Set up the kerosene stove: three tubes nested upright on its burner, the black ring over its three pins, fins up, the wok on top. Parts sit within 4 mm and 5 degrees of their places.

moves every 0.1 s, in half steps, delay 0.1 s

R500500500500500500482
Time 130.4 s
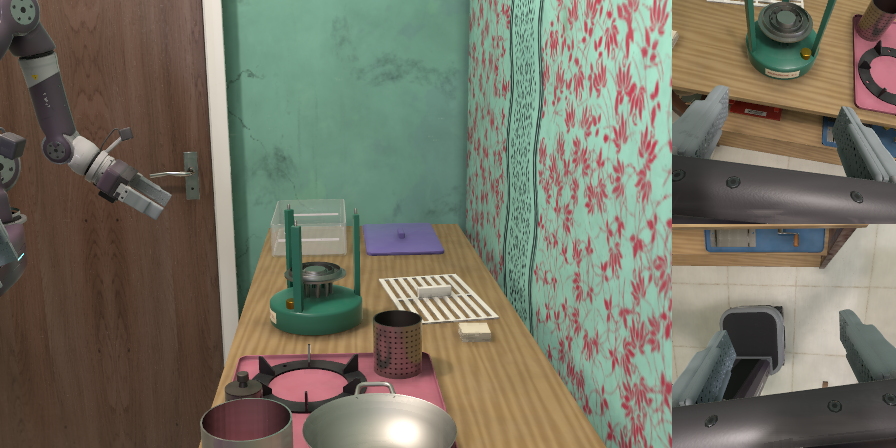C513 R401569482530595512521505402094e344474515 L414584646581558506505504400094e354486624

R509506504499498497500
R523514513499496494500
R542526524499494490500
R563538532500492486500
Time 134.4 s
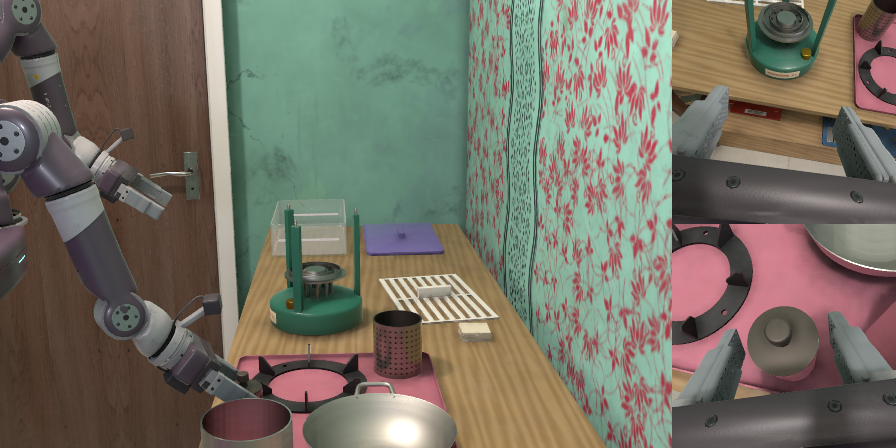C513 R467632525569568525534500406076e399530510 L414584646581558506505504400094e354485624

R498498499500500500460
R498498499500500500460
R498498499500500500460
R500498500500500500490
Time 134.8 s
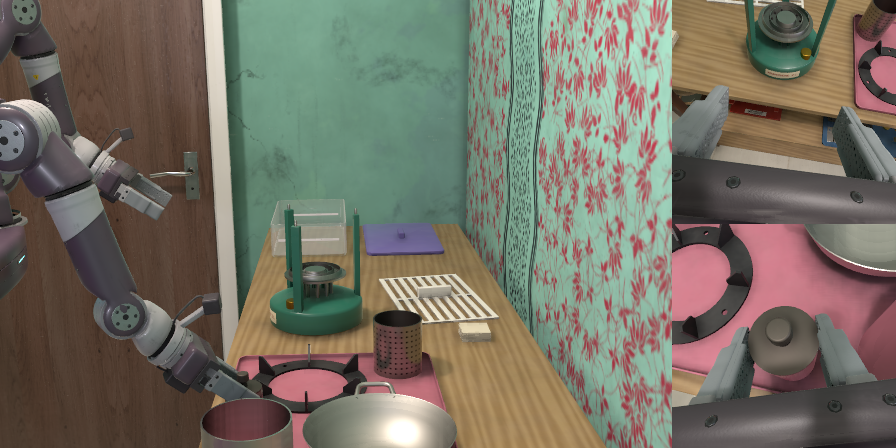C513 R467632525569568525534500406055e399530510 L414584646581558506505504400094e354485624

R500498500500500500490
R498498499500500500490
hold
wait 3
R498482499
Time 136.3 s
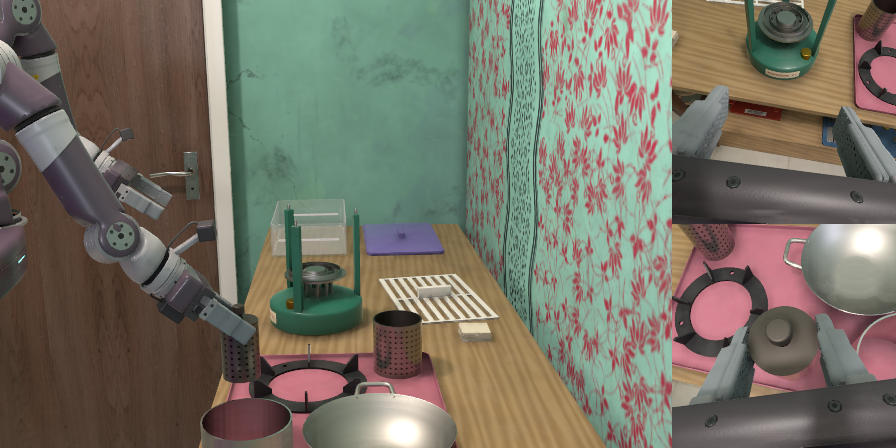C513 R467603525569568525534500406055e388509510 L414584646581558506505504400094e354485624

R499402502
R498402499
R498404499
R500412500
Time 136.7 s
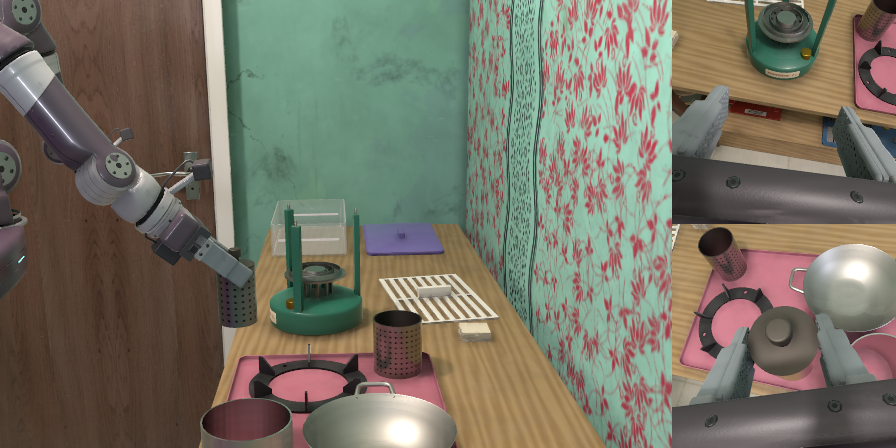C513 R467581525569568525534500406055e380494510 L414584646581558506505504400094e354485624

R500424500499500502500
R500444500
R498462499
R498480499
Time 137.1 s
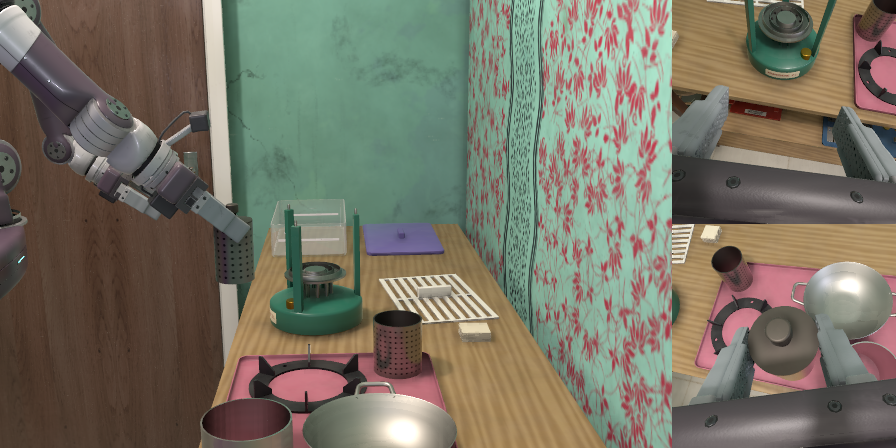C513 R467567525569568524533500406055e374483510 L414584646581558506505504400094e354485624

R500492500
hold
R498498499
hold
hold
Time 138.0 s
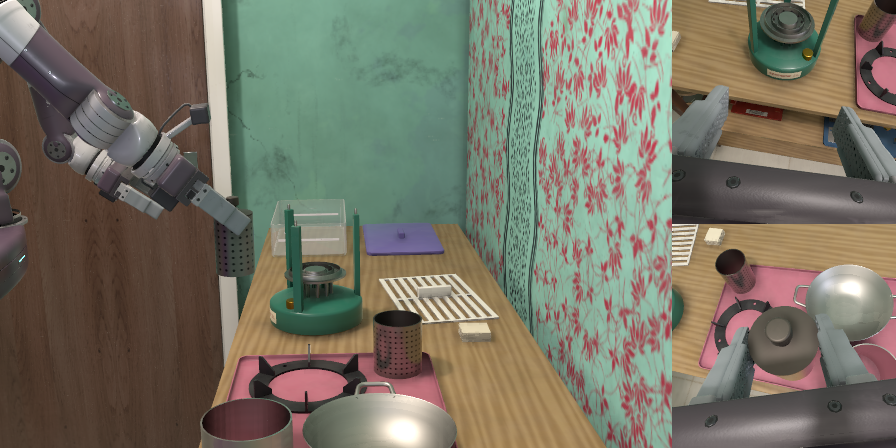C513 R467565527569568525534500406055e374482512 L414584647581558507505505400094e354485625

B507529508
B509536510
B510543512
B511549514
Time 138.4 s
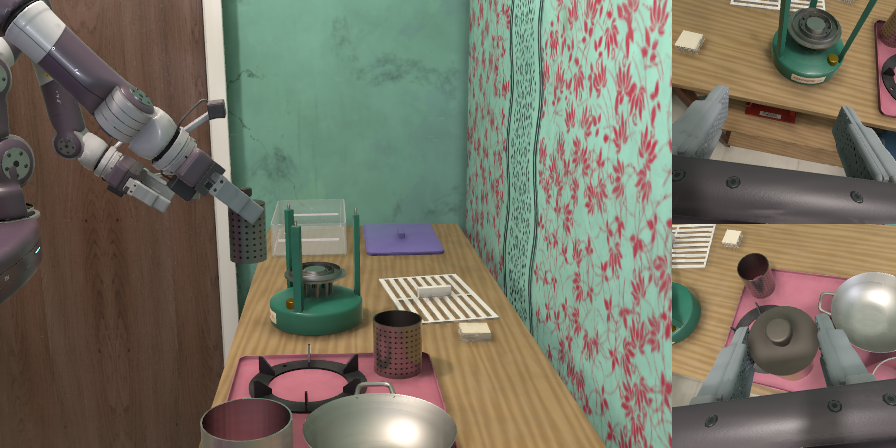C513 R471565545568568526536500407055e377482525 L414584664581558509508505400094e355485638

B512554515
B513558516
B514562518
B514564519
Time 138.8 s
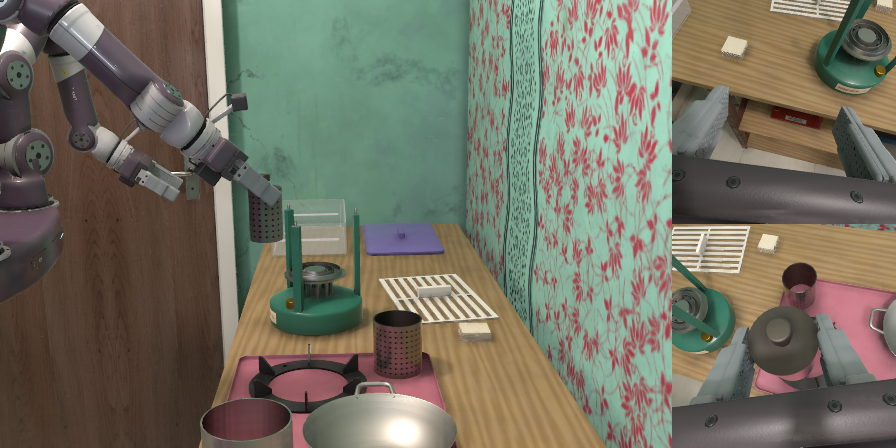C513 R475565577567568530541500409055e382482551 L412584693580558513513505401094e354485663

B515566519
B515568519
B515569519
B515569519
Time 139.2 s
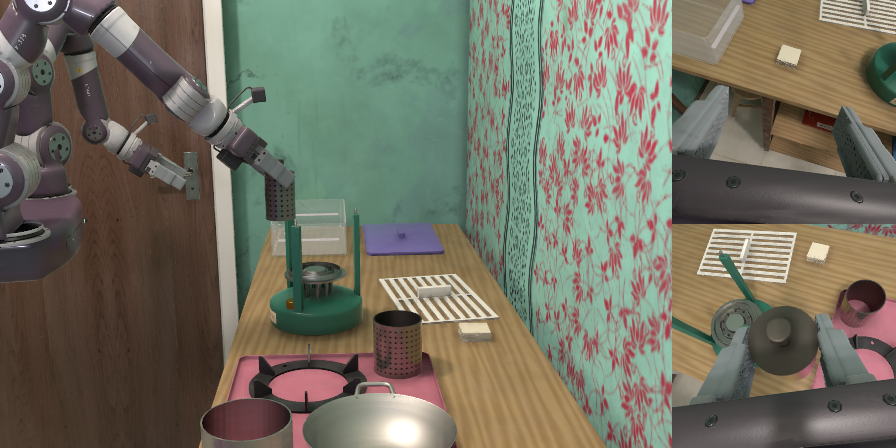C513 R478565615565568534546500411055e386482584 L408584728579558518518505402094e352485694

B515567518
B515564518
B514561517
B513558516
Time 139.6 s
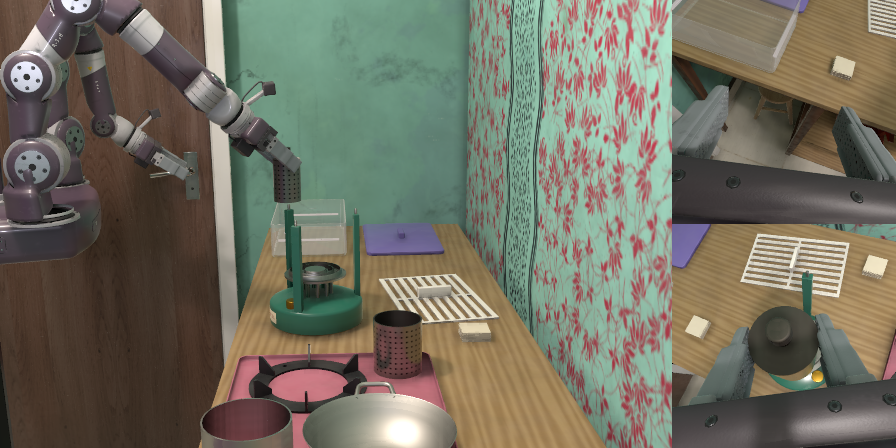C513 R478565654563568537551499414055e389482617 L402585762578558522524504403094e349485725

B512553515
B511547514
B510541512
B508536510
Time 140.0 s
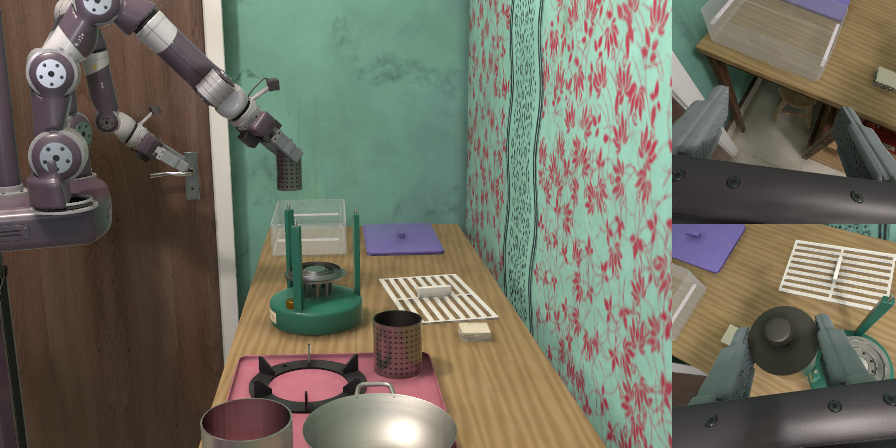C513 R477565684561568540555499416055e390482644 L397585788577558525528504404094e344485750

B507529508
B505521506
B503514504
hold
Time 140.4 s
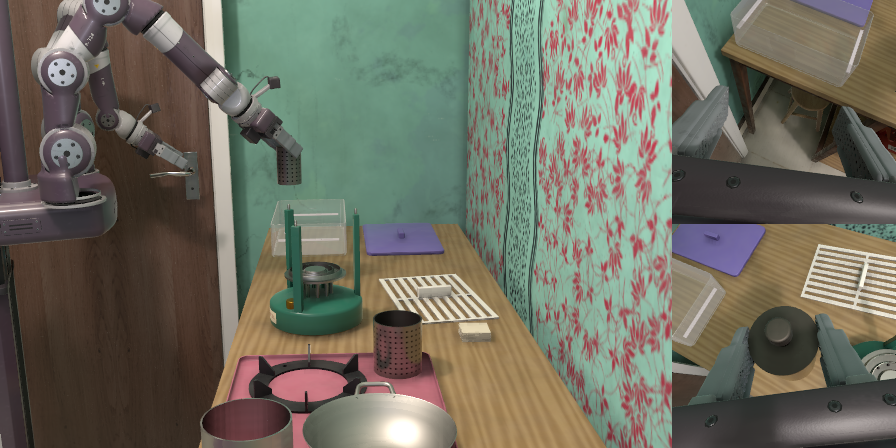C513 R476565699560569541557499418055e390482658 L393585801577558527530504405094e342485763

hold
hold
hold
hold
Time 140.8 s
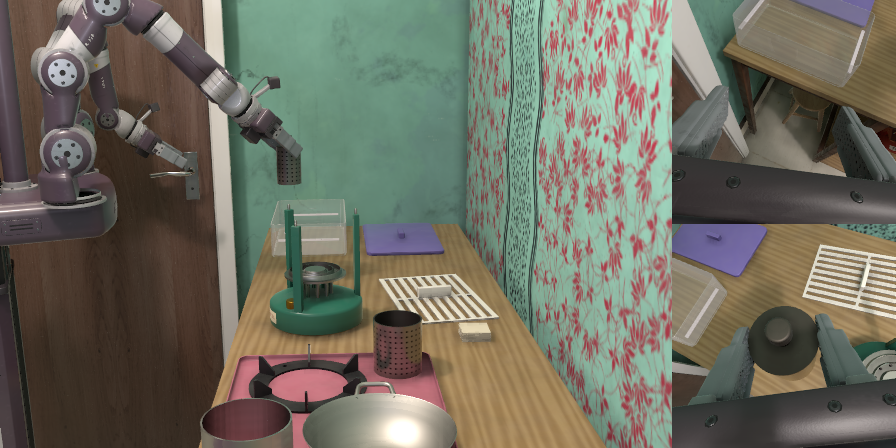C513 R476565698560568541557500418055e389482660 L393584801577558527530505405094e341485765

R505498486500504500500
R510498463500510500500
R518498437500516500500
R525498420500520500500
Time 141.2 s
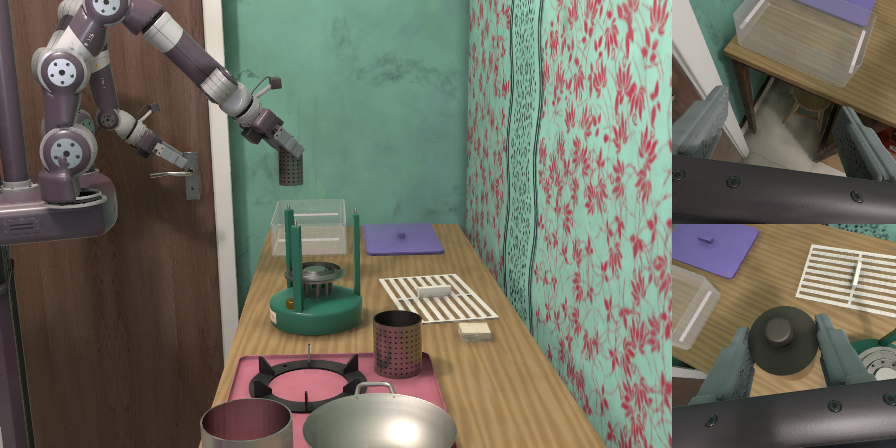C513 R478565694562568538553500415055e390482659 L393585802577558527530504405094e341485765

R529502411498524499500
R530508405498526499500
R528522405498524499500
R525538409498524499500
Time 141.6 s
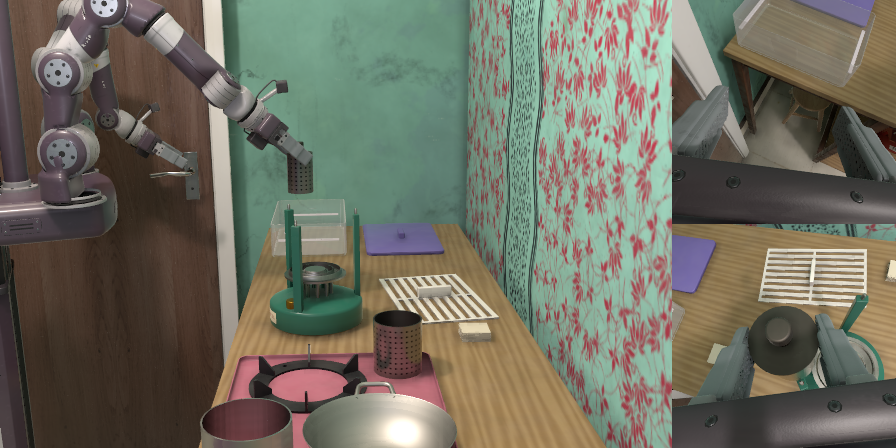C513 R484567674568568527537500407055e391482655 L393584801577558527530504405094e341485765

R523554419498522499500
R518564430500518500500
R513568448500514500500
R507568464499510497500
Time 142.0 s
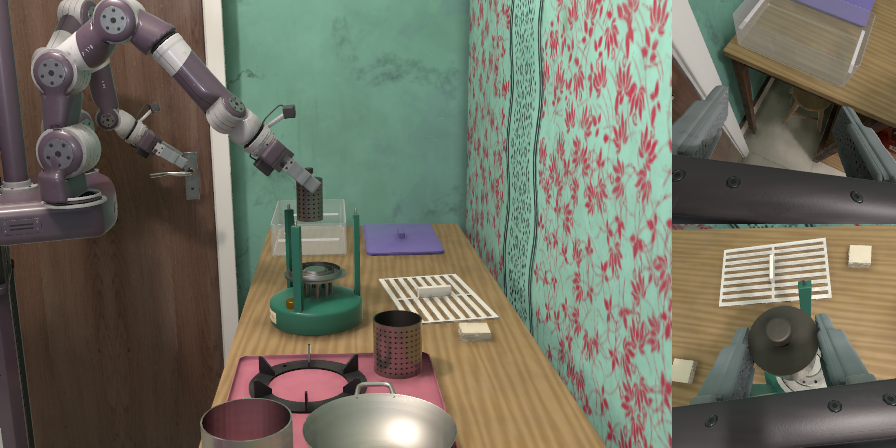C513 R490580658571569518524500403055e398490651 L393584801577558527530504405094e341485765

R502566482
R499564494498502499500
R497552498
R496536499
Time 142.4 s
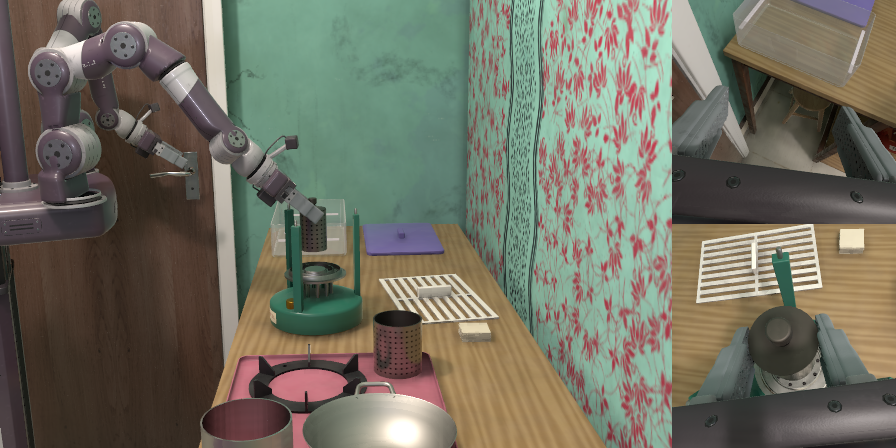C513 R490595655572568515521499402055e402502650 L393584801577558527530504405094e341485765

R497518501
hold
hold
hold
hold
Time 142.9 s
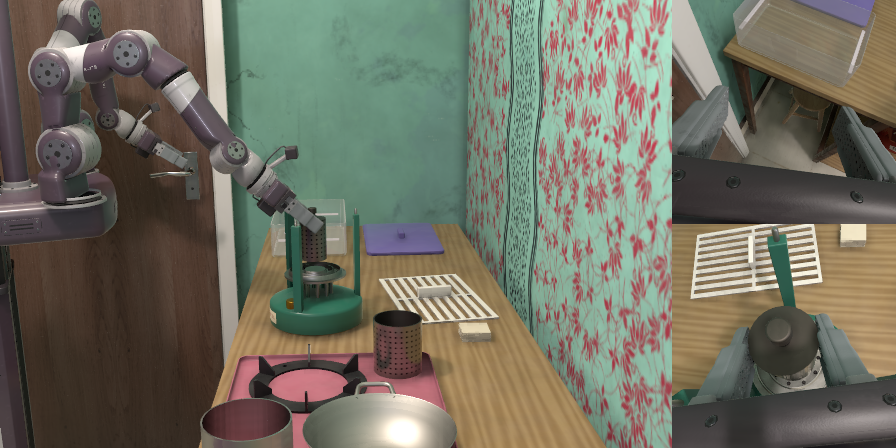C513 R490598655572568515521499402055e403506650 L393584801577558527530504405094e341485765

hold
R498502499
R500506500500502500500
R500508500
R497508501501502498500
R497508501
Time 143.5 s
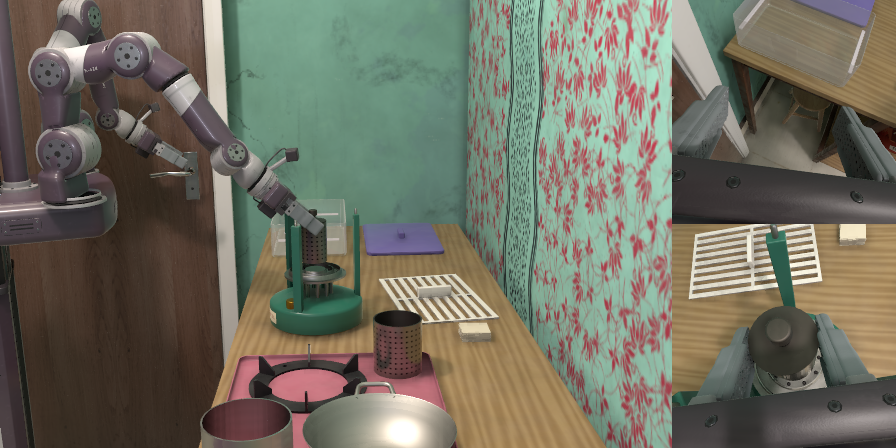C513 R491600655572568514520499402055e404508650 L393584801577558527530504405094e341485765

R500508500
R500510500
R498508499
R498508499
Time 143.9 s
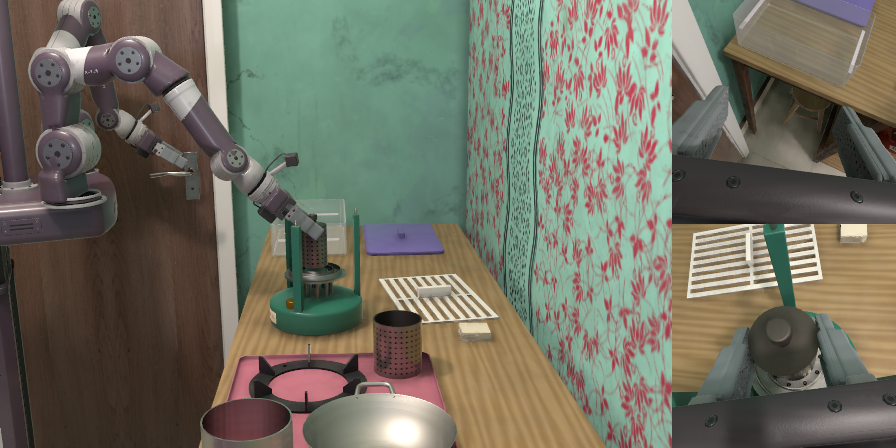C513 R491602655572568514520499402055e404510650 L393584801577558527530504405094e341485765

R498508499
R498508499
R498508499
R497508501
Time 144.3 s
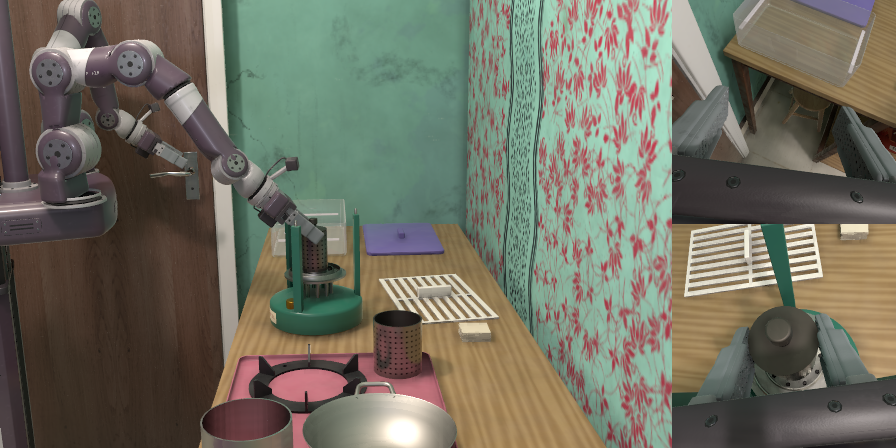C513 R491604655572568514520499402055e405511650 L393584801577558527530504405094e341485765

R497508501
R498508499
R498506499
hold
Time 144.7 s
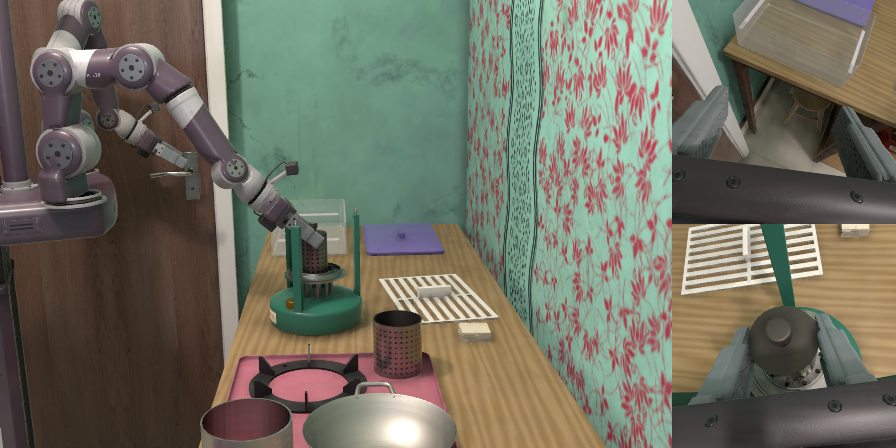C513 R491606655572568514520499402055e405513650 L393584801577558527530504405094e341485765

R498498499
hold
hold
hold
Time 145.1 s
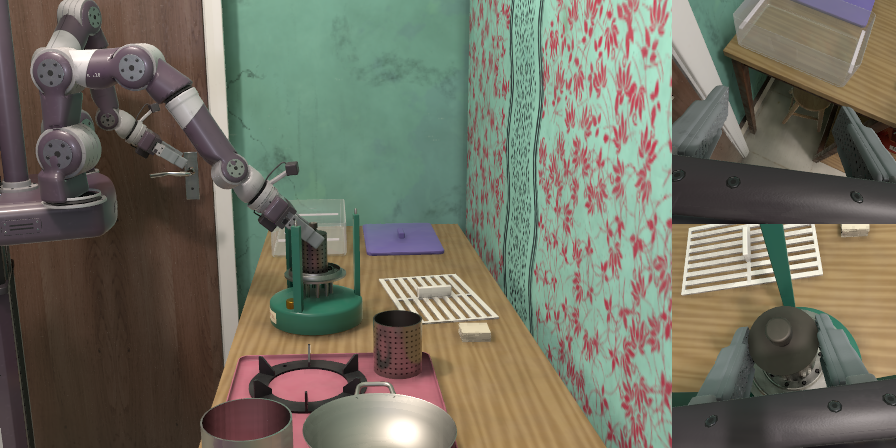C513 R491606655572568514520499402055e405513650 L393584801577558527531504405094e341485765

hold
hold
R497498501500500500517
hold
hold
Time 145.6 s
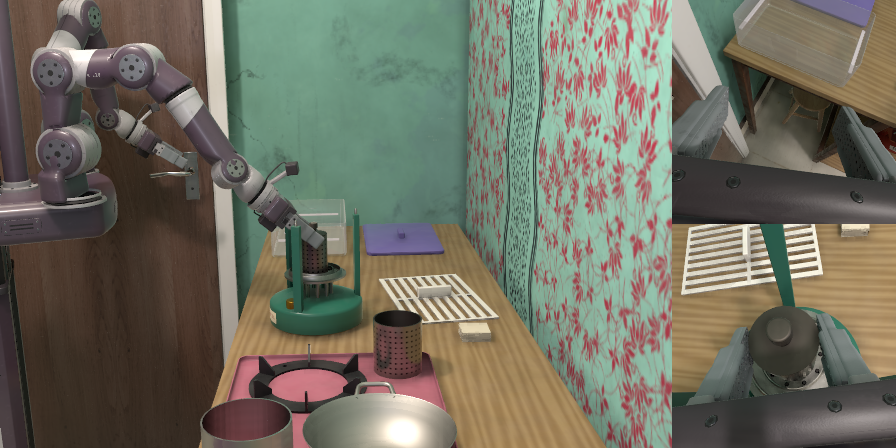C513 R490606655572568514520499402071e405513650 L393584801577558527530504405094e341485765

hold
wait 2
R496480499
R489460498
R485444497
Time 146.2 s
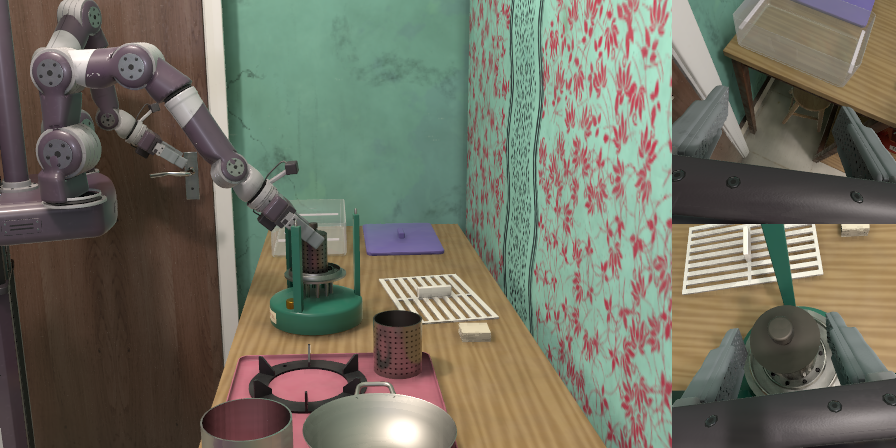C513 R490605655572568514520499402072e405512650 L393584801577558527530504405094e341485765

R483432496
R483430496
R488438492502502501500
R506460477502504501500
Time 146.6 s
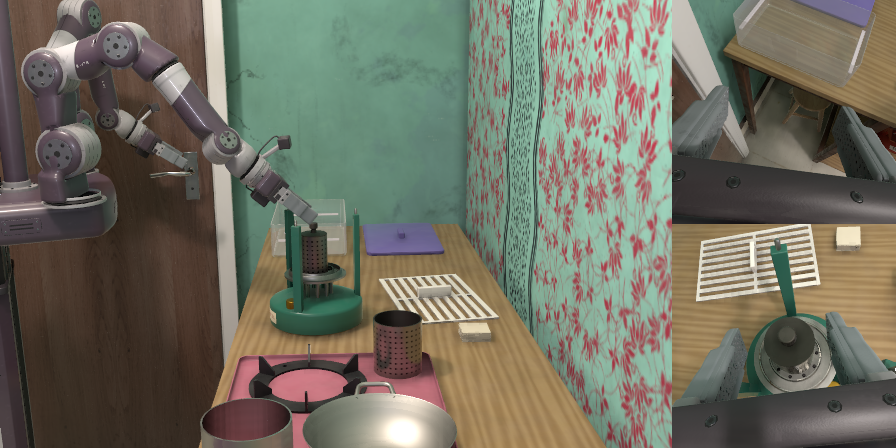C513 R487591654573567514519499402072e398501650 L393584801577558527531504405094e341485765

R525482456500508500522
R541500431501512498500
R550510415501516496500
R554518406501518496500
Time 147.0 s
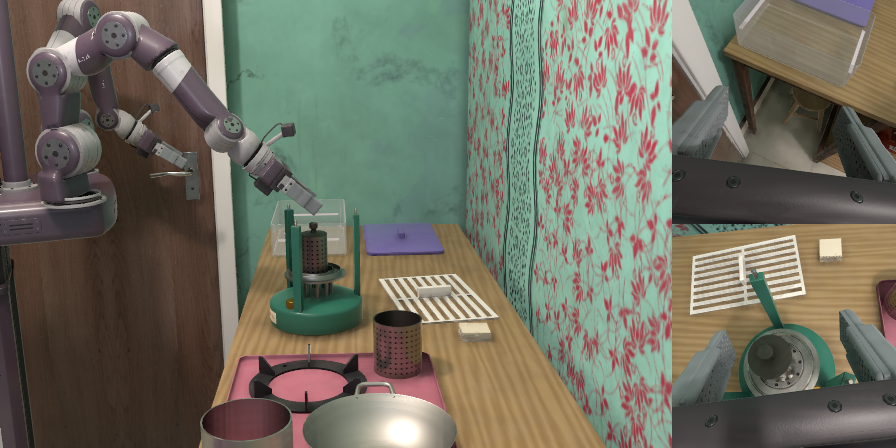C513 R492586645573567510514500401094e401498647 L393584802577558527530504405094e341485765

R553522403501518496500
R552528405499516494500
R552532405499516494500
R550536408499516494500
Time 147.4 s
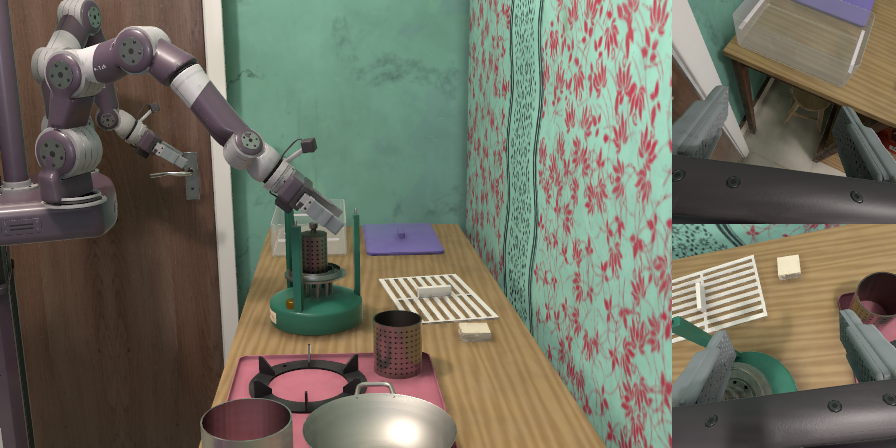C513 R504592625576565502502501400094e412506638 L393584801577558527530504405094e341485765

R548540407499516494500
R547542406499514494500
R544542409498514496500
R543542415498514496500
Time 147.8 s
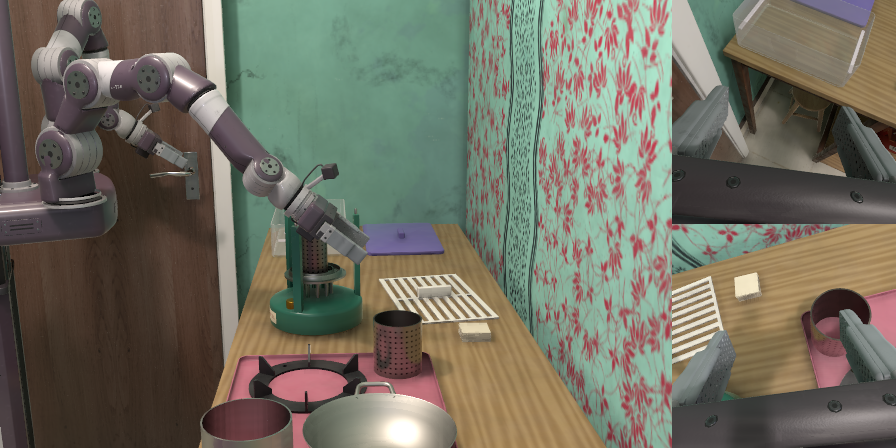C513 R516601605578563494492501400094e422519629 L393584801577558527530504405094e341485765

R536538425499512494500
R526530443499508494500
R516520462498506496500
R505508482
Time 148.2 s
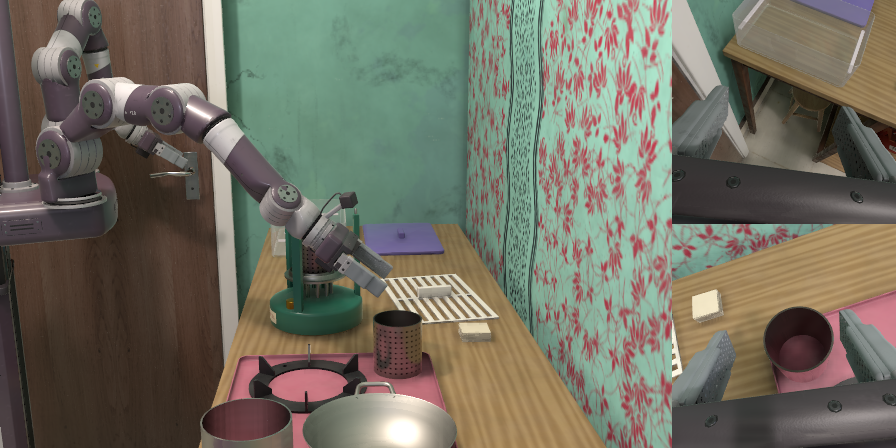C513 R524610590578561488484501401094e429532621 L393584801577558527530504405094e341485765

R501500496
hold
hold
hold
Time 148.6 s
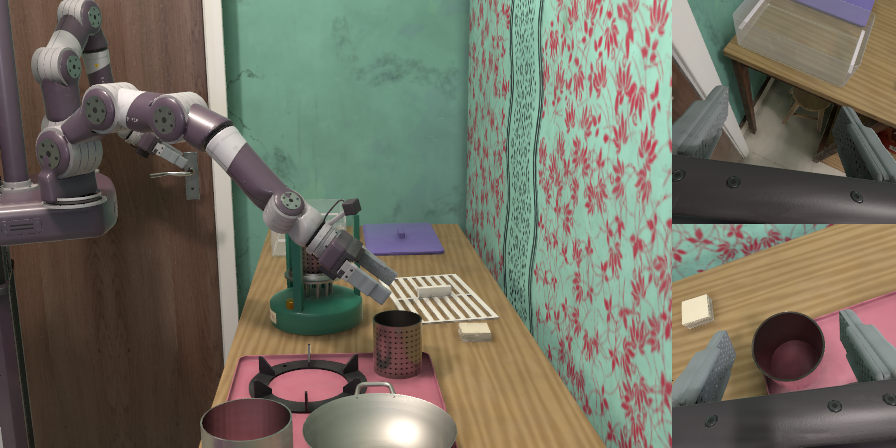C513 R525612587578560486482500402094e430535620 L393584801577558527530504405094e341485765

hold
R497496501
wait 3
R501512503
R506526502
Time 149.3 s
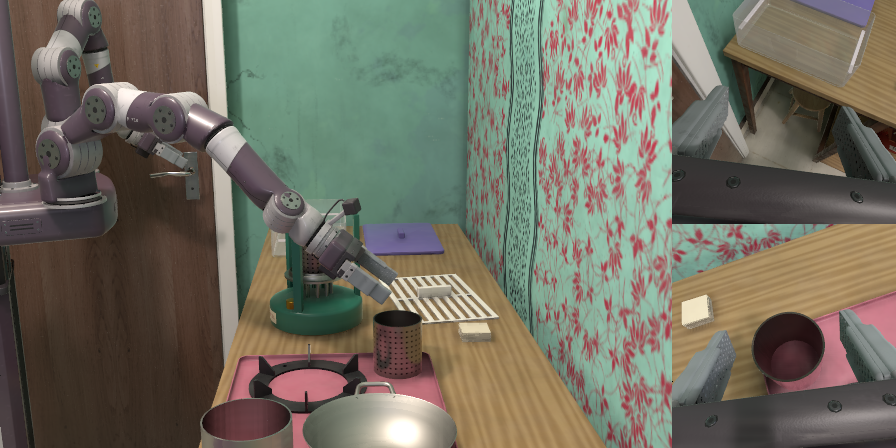C513 R526612587579560486482500402094e430535620 L393584801577558527530505405094e341485765

R511536502
R512542503
R512540501
R508536498
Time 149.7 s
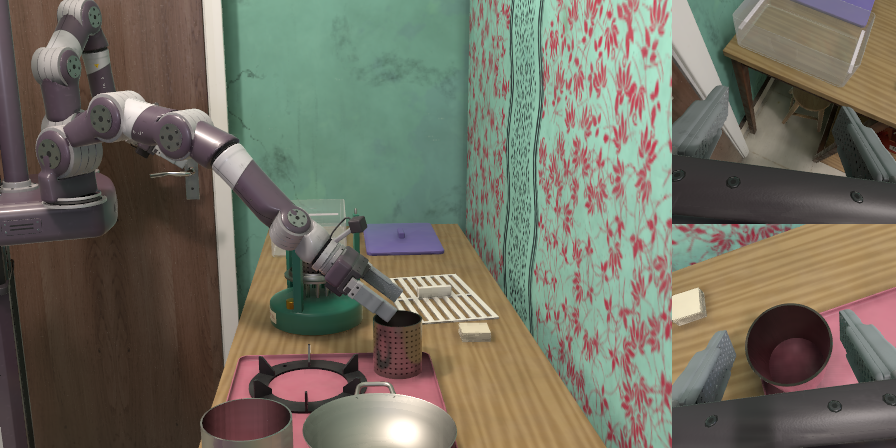C513 R528621588578561486482500402094e432543620 L393584801577558527530505405094e341485765

R506530499
R504524501
R504512501
hold
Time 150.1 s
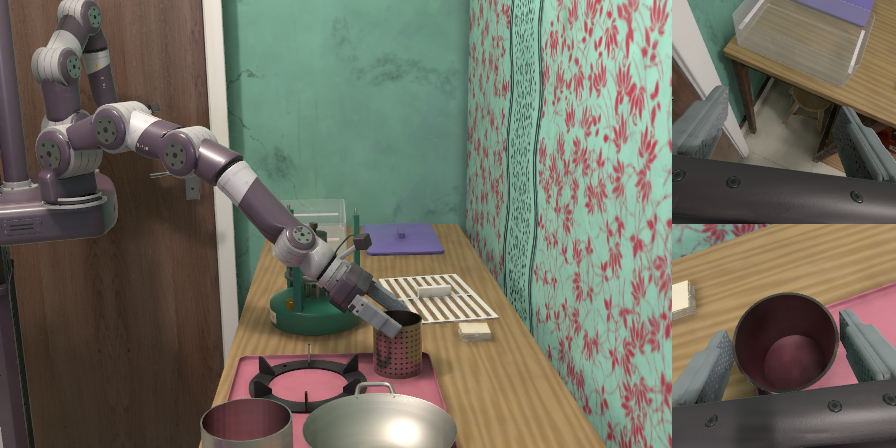C513 R530628587578561486482500402094e434551619 L393584801577558527530505405094e341485765

R497498501
R497496501498500499460
R497496501498500499460
R496496502500500500460
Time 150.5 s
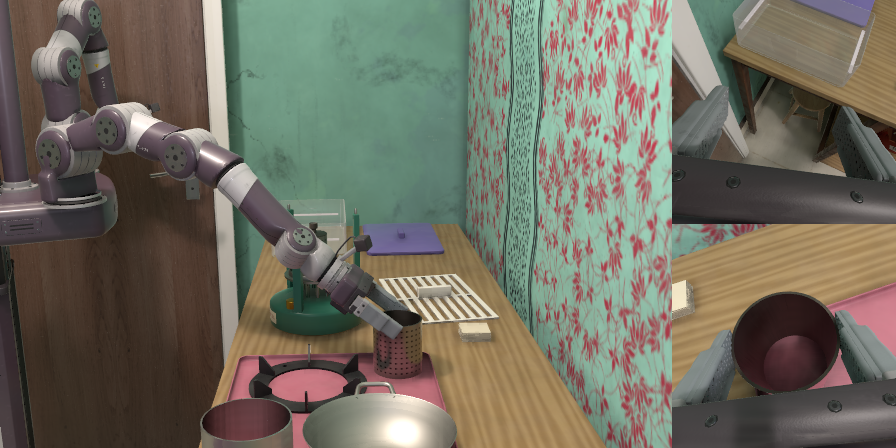C513 R530628587579560486482500402087e434553619 L393584801577558527530505405094e341485765

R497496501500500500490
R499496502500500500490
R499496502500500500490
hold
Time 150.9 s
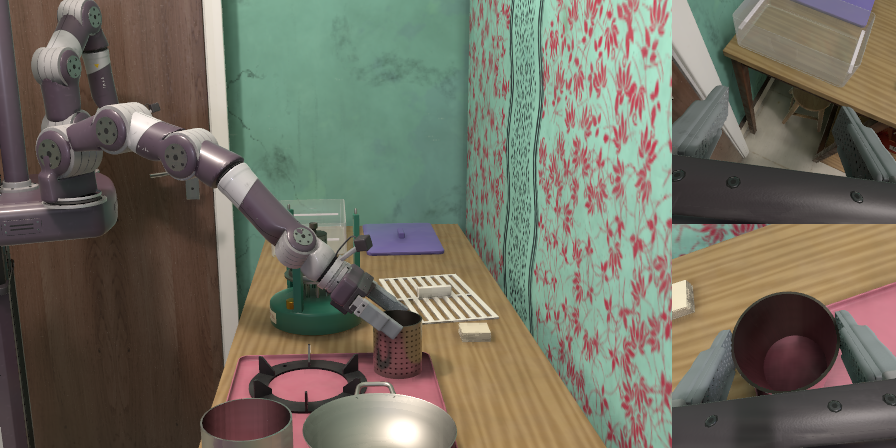C513 R530628587578560486482500402087e434552619 L393584801577558527530505405094e341485765

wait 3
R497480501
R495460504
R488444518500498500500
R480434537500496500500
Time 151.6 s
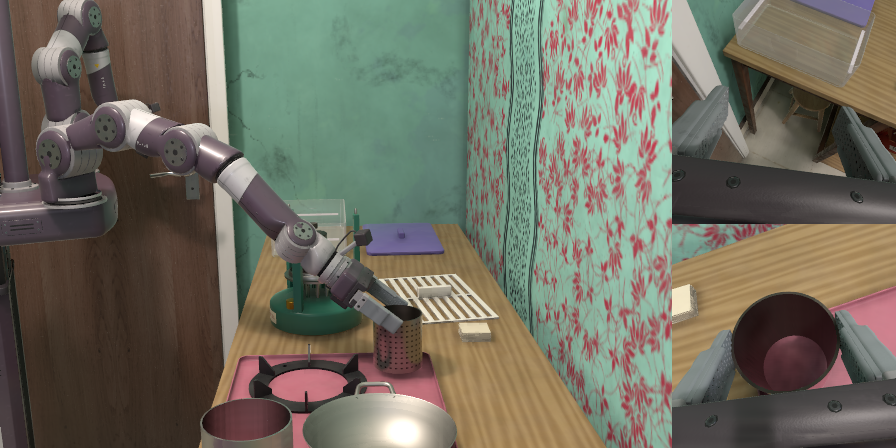C513 R530625587578560486482500402088e433549620 L393584801577558527531505405094e341485765

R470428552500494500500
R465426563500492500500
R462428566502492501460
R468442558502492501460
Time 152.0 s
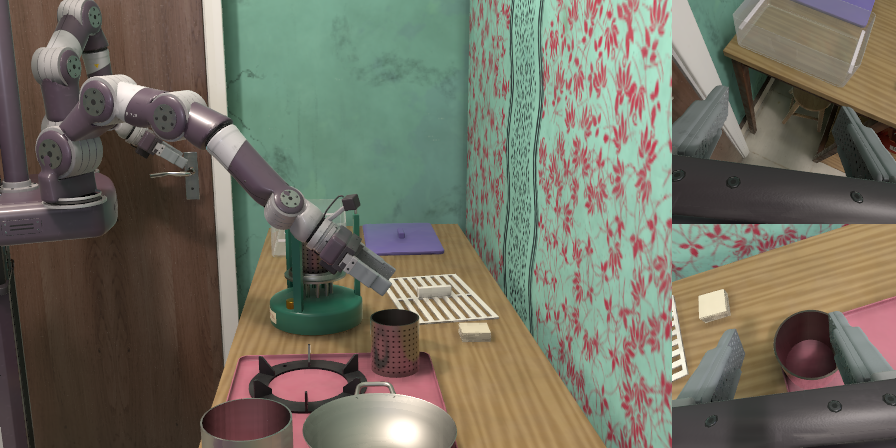C513 R525609597579560488486499401077e428533625 L393584801577558527531505405094e341485765

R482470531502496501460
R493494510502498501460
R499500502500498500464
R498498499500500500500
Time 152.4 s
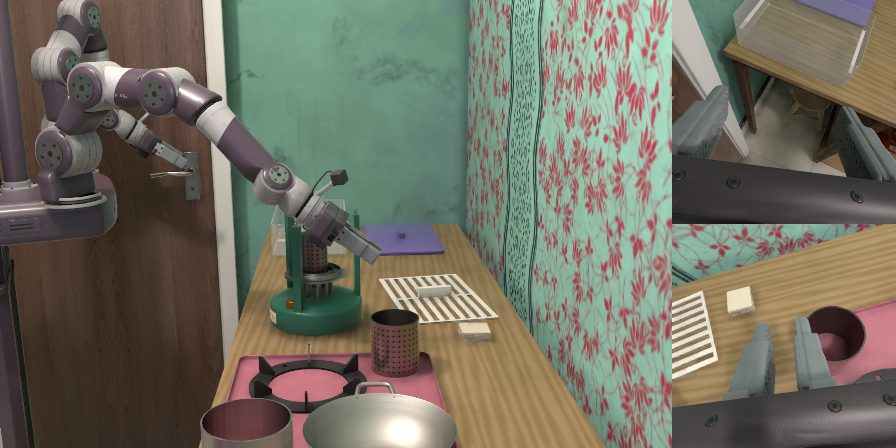C513 R520602605580560491489500401006e423524629 L393584801577558527530504405094e341485765

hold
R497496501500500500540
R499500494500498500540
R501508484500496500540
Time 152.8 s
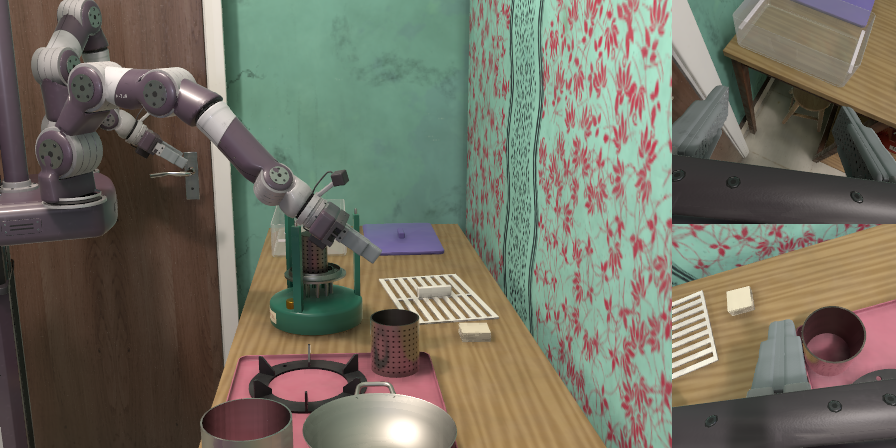C513 R521602605580560491489500401000e423524629 L393584801577558527530504405094e341485765

R504516469500494500540
R507522454500492500540
R507526450500492500540
R506526451500492500540
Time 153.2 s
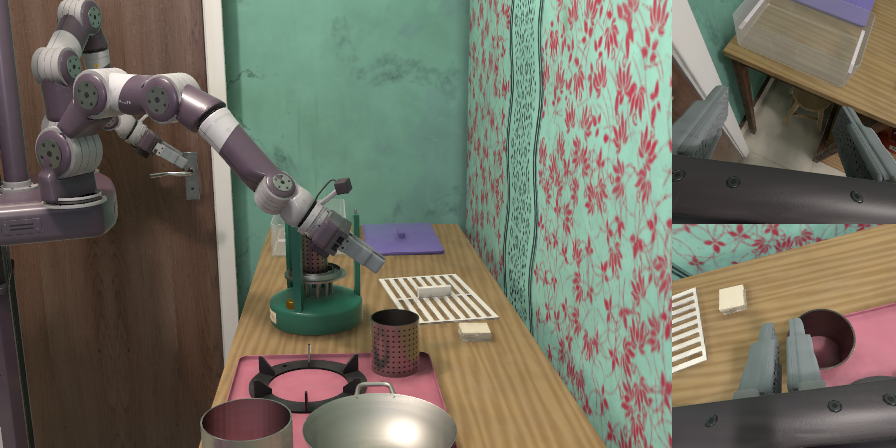C513 R522605598580560495493500400027e426527624 L393584801577558527530504405094e341485765

R505520460500492500540
R505514472500494500527
R501508484
hold
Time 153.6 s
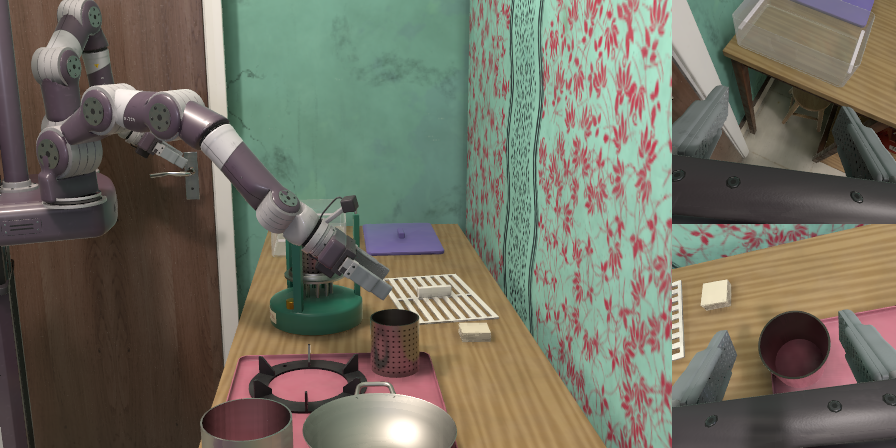C513 R524611589580561500499501400094e429534616 L393584801577558527530504405094e341485765

R497496501498500499500
hold
hold
R502506501
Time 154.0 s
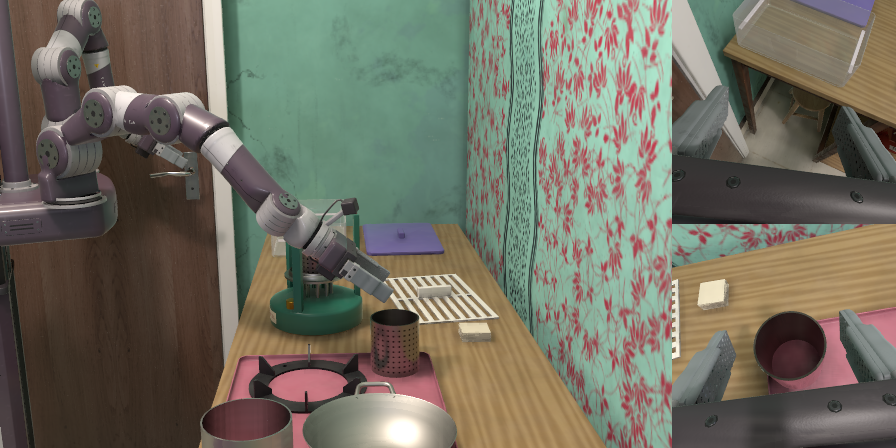C513 R524611589580560500500500400094e429535616 L393584801577558527530504405094e341485765

R506520502
R509534501
R511542502
R513542502
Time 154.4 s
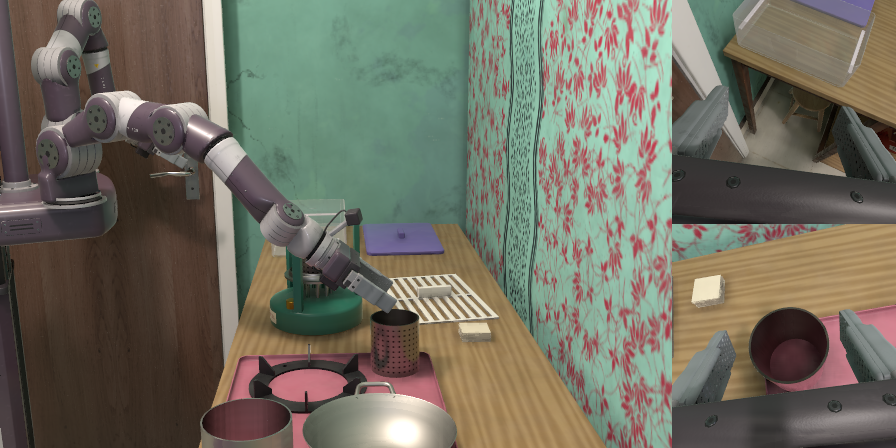C513 R526617589580560500500500400094e430540616 L393584801577558527530504405094e341485765

R511538502
R507534500
R507528500
R503518502
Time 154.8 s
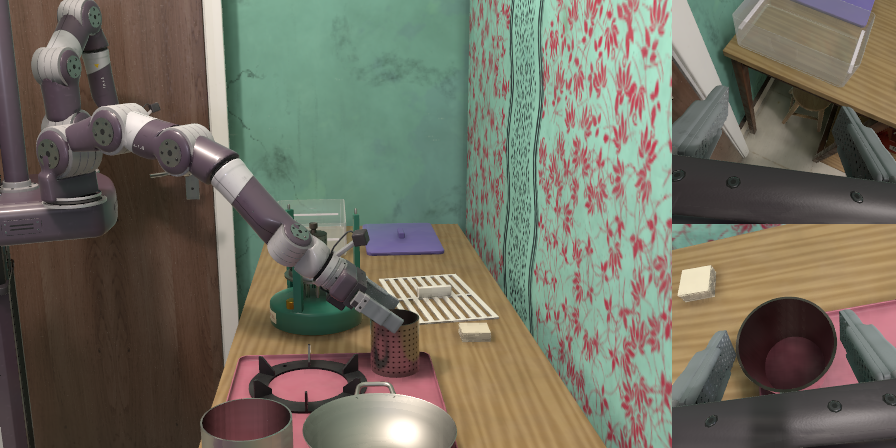C513 R529626589580560500500500400094e432550616 L393584801577558527530505405094e341485765

hold
hold
hold
hold
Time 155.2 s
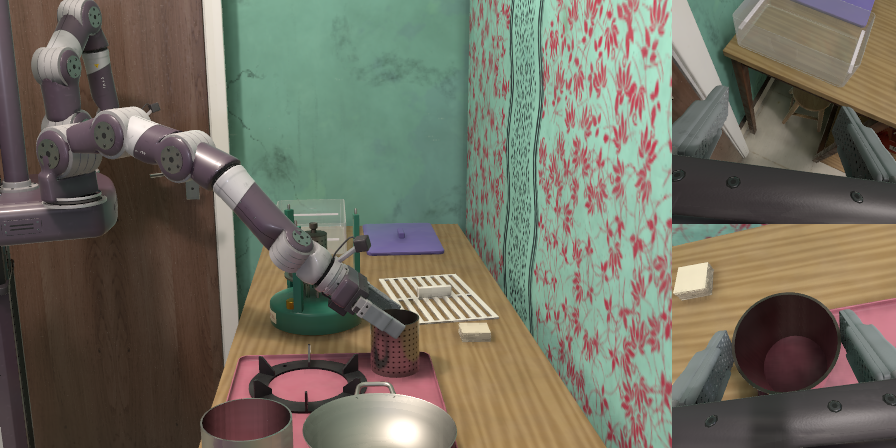C513 R529628589580560500500500400094e433553616 L393584801577558527530505405094e341485765

R498496499500500500460
R498498499500500500460
R497498501500500500490
R497498501500500500490
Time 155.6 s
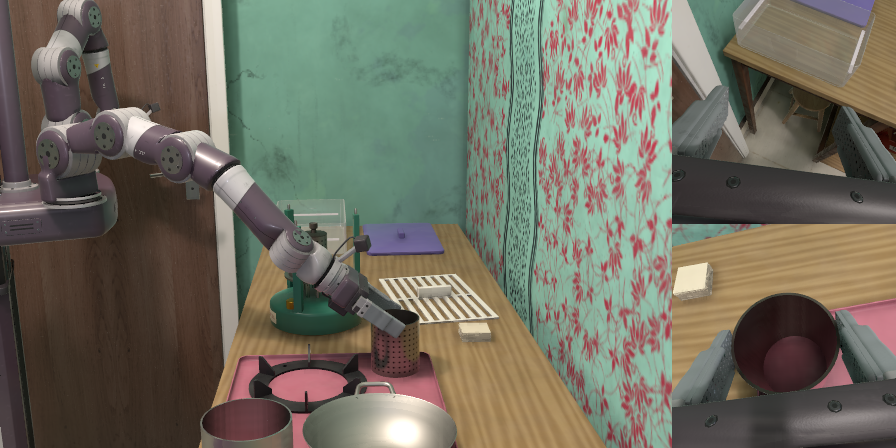C513 R529628589580560500500500400088e433553616 L393584801577558527530505405094e341485765

R497498501500500500490
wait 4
R497480501
R497462505
R489442519
R479434534
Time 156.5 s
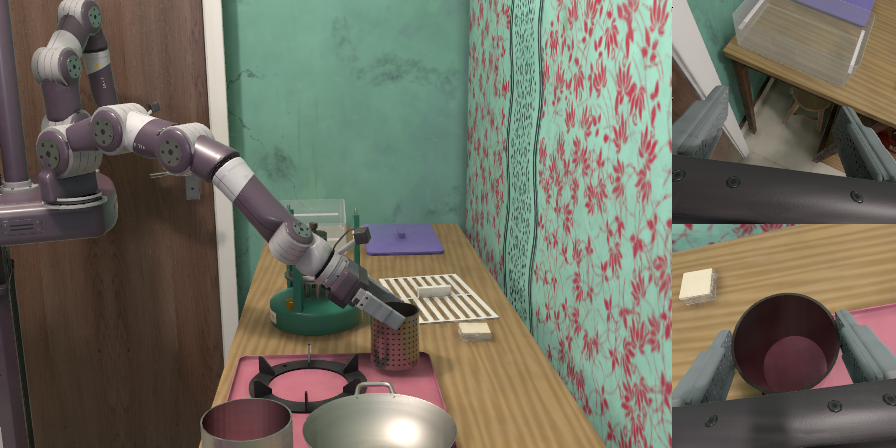C513 R529623590580560500499500400088e433549616 L393584801577558527531505405094e341485765

R472426549500498500500
R469424561500496500500
R464424567500496500500
R461428568500496500500
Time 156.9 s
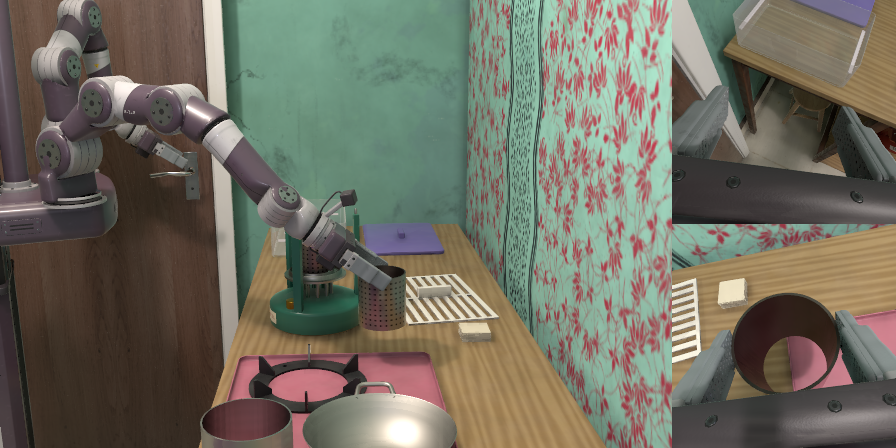C513 R523608600580560500500500400088e428532622 L393584801577558527531505405094e341485765

R461428568500494500500
R463428569
R462430571502494501500
R459432571500494500500
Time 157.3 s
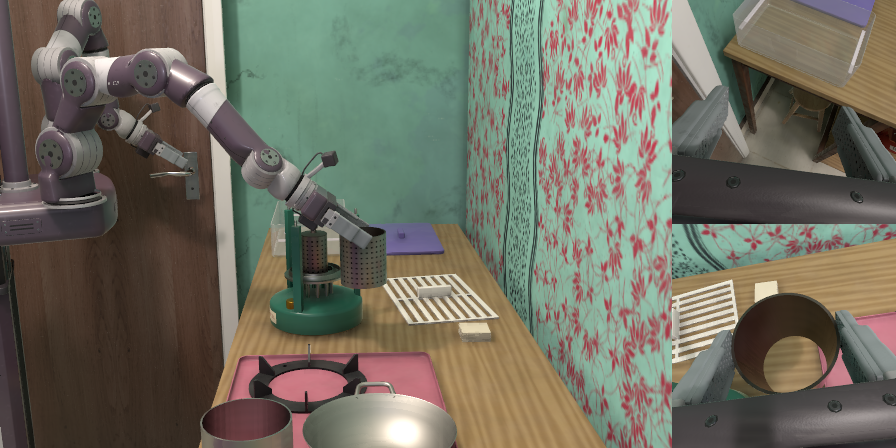C513 R515592615580560502503499400088e419515631 L393584801577558527531505405094e341485765

R460432570500494500500
R460432570500494500500
R457434570500494500500
R456436572502494501500
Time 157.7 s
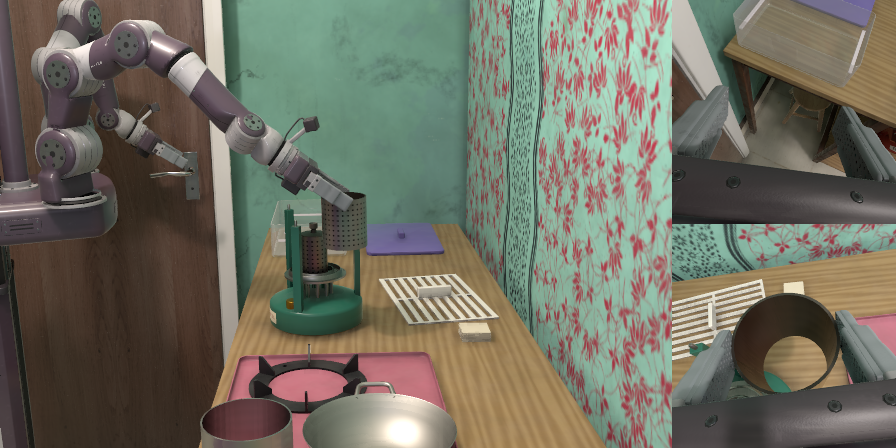C513 R506578630580560504506499400088e408502640 L393584801577558527531505405094e341485765

R455444574502494501500
R456454576500492500500
R456476572500492500500
R461496565501492498500
